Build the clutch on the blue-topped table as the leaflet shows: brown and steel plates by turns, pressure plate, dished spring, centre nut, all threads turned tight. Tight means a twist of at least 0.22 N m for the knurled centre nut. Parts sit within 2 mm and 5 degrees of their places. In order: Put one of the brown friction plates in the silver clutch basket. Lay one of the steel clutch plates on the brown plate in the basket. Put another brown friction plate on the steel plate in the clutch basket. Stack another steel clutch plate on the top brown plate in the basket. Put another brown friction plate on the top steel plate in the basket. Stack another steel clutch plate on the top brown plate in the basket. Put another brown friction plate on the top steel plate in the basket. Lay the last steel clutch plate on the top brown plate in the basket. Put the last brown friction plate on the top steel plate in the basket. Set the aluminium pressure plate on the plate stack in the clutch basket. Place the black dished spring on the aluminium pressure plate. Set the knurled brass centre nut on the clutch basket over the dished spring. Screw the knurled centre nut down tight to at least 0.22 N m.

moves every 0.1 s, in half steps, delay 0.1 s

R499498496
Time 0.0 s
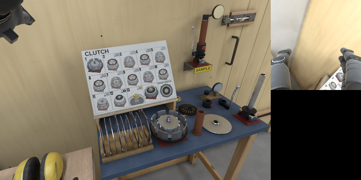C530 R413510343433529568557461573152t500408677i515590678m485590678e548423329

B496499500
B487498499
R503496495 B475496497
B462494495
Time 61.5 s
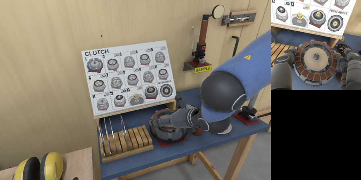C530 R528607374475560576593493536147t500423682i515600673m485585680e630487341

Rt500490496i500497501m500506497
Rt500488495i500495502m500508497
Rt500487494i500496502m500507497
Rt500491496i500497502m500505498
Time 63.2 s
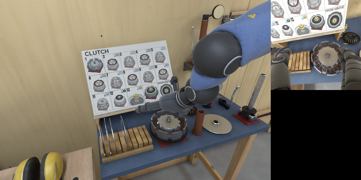C530 R516593369475577559596529502152t500408677i515591678m485590678e634484340

R436476475446544547500
R432486474446544547500
R429498471448544548500
R425508469448544548500
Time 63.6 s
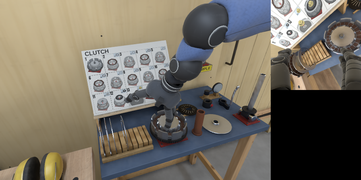C530 R504590364466585540579549463152t500408677i515591678m485591678e637491343

R425512469446544549500e527592525
R432518474451540544500e524594522
R445524481461532536500
R463530492476520525500
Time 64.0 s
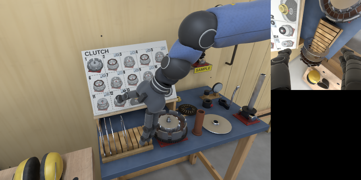C530 R488592357449583521545547424152t500408677i515591678m485591678e640507347

R483532504
R494524507
hold
hold
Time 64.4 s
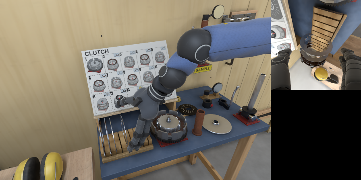C530 R483598358442580517533542415152t500408677i515591678m485591678e641517349

R501500496500500500500
hold
R498510502
R496522509
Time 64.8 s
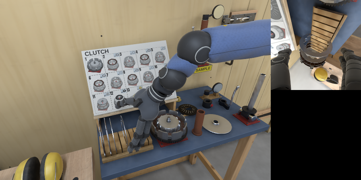C530 R483599358442580517533542415152t500408677i515591678m485591678e641518349

R496542516500502500500
R495554521
R496552519e497536503
R497536514e500524502
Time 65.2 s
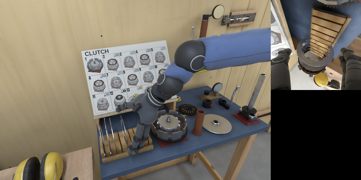C530 R483607361442580517532542415152t500408677i515591678m485591678e640523350

R499518506500502502500e504514501
Re504514501
R498498498500500500500
R498498498
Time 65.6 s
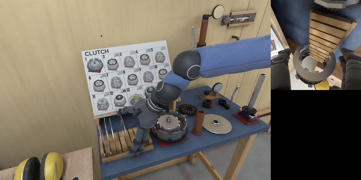C530 R482613363442579517531541414152t500408677i515591678m485591678e640526350

R498498498t500501500m500501499
Rt500493496m500500499
Rt500510504m500488504
Rt500515506
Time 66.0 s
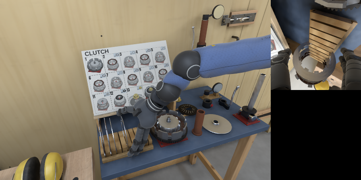C530 R482613363442579517532541415152t500407676i515591678m485591678e640527350

Rt500515506m500488504
Rt500515505m500488503
Rt500515504m500487503
Rt500515504m500487503
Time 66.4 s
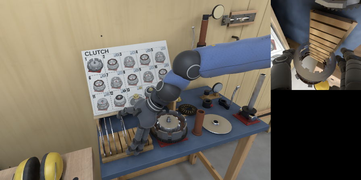C530 R482613363442579517531542415141t500421682i515591678m485578682e640527350

Rt500516504
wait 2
R499498496t500516504
R501496496
R501492496
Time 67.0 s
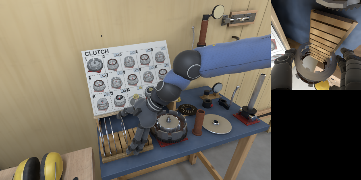C530 R482612363442579518531542415139t500424683i515591678m485580682e640526350

R499488496
R499480496
R499472494
R502460492
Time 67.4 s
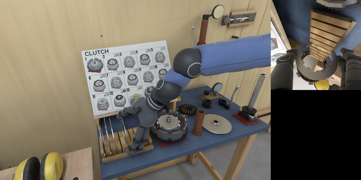C530 R483610363442579517531542415137t500427684i515591678m485582681e640525350

R500446492
R500424490e505458495
R505412487503496495500e500438492
R522420493519486480500
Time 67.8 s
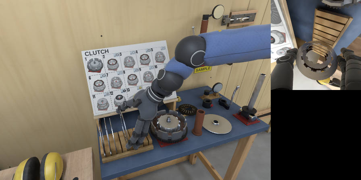C530 R483600362442579517531542415137t500427684i515591678m485583681e641519349

R541442501535474463500
R552468508546468451500
R557484511551464446500
R559498511552464444500e435410469
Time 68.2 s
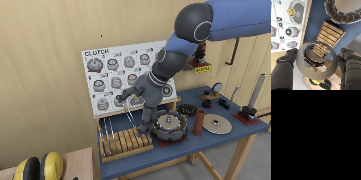C530 R491588362455585527553550432137t500427684i515591678m485583681e636500346

R562504514552466444500
R568510516554466445500
R573518515554464445500
R575524515552464444500
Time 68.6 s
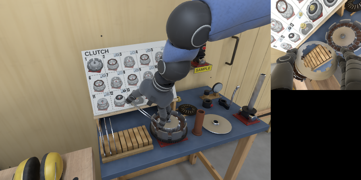C530 R504589366477583551584543468137t500427684i515591678m485583681e625484339

R575526515552466444500e424446464
R574526517554466445500e408438454
R573528515551466446500e410462463
R555544509538476459500
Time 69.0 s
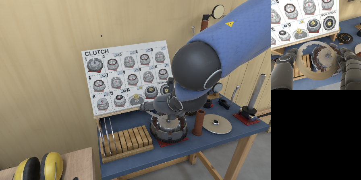C530 R520594371488565575599514504137t500427684i515591678m485583681e612472332

R534556506522486476500
R514552503511496488500
R504536499
R499516496
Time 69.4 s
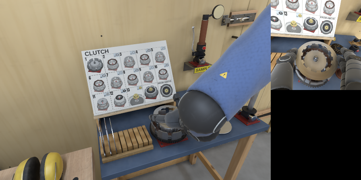C530 R528604374489552585598492517137t500427684i515591678m485583681e601476331

hold
R499498496
hold
hold
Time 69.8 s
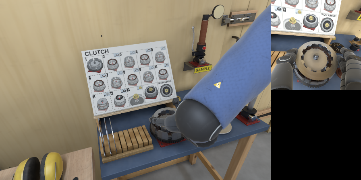C530 R528606373490552585598492516137t500427684i515591678m485583681e599478331

R497502497502498500500
R495504495502496502500
R497502495502496500500
hold
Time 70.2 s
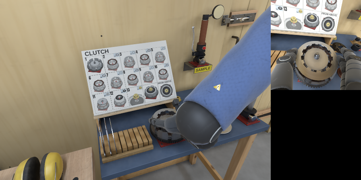C530 R527607373488551585598492518137t500427684i515591678m485583681e599479332

hold
R498498498t500509502m500487503
R498500498t500503501m500496501
R498502498t500499500i500501500m500501500
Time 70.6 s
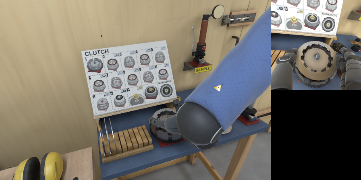C530 R527607373488551585598492518138t500427684i515591678m485583681e598479332

Rt500498499i500502498m500502499
Rt500497499i500504498m500503499
Rt500497499m500503499
Rt500497499
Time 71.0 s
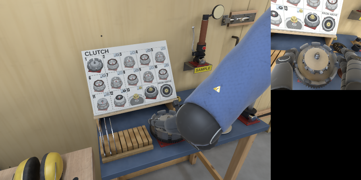C530 R527608373488551585598492518143t500424683i515593676m485586680e598479332

hold
Rt500495498m500503498
Rt500489495m500505497
Rt500487494m500506497
Rt500488495m500505498
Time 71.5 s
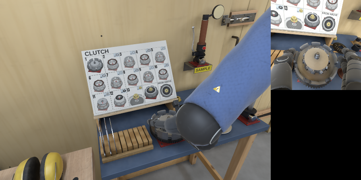C530 R527608373488551585598492518152t500417681i515595676m485589678e598479332

Rt500492496
Rm500502499
R500488498t500503501i500497501m500499500
R500474498t500507503i500495502m500497501
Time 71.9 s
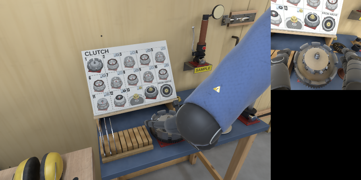C530 R527608373488551585598492518152t500405675i515595676m485594676e598479332

R489458495492506506500t500503502i500498501m500501500
R467448490480516516500t500505502i500496501m500498501
R443450487463528526500t500498499i500499501m500498502
R426464483449538535500e543498510
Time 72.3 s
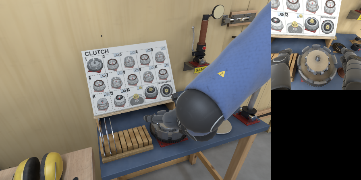C530 R525601373490555583599498514152t500410678i515591677m485593676e603475331

R416478483441544542500
R411482484438548545500
R411484484436548545500
R412482482438546545500
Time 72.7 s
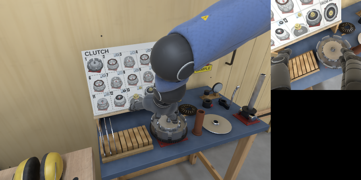C530 R509596369493581558595524479152t500408677i515591678m485591678e610477334

R408482481438546545500
R404484480438546545500
R398486479438546547500e519592535
R398486479438546547500
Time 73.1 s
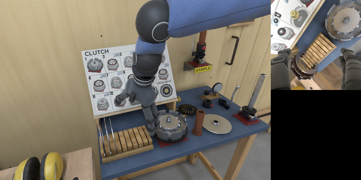C530 R490593364480595523571530437152t500408677i515590678m485591678e614490340

R404492480441544544500
R418502481450540540500
R440516484465528529500
R471530493482514516500
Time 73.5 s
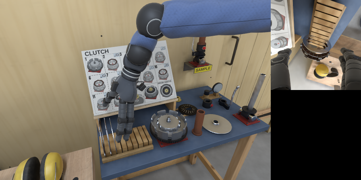C530 R470591359456589495540514409152t500408677i515590678m485591678e616510346

R488528497
R498516498
hold
hold
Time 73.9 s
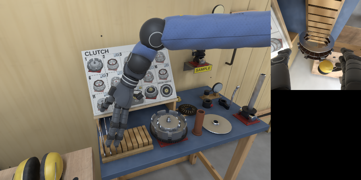C530 R466596359449586490533509406152t500408677i515590678m485591678e618518348

R499500496
hold
hold
R498500498
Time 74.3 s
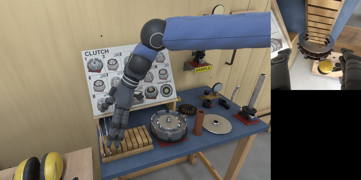C530 R466596358449585490533509406152t500408677i515590678m485591678e618519348

hold
hold
hold
R498512498
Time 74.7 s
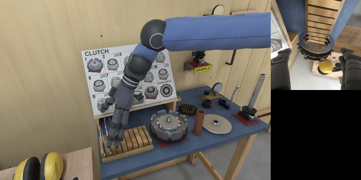C530 R466597358449585490533509406152t500408677i515590678m485591678e618519348

R498532498
R496552499
R496560501
R498552502e496526501
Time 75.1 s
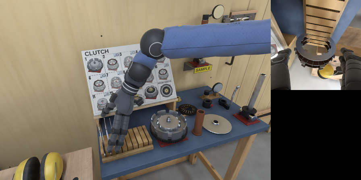C530 R466605359449585490533509406152t500408677i515590678m485591678e617522348

R500536500e498522502
R500514498e500514502
hold
hold
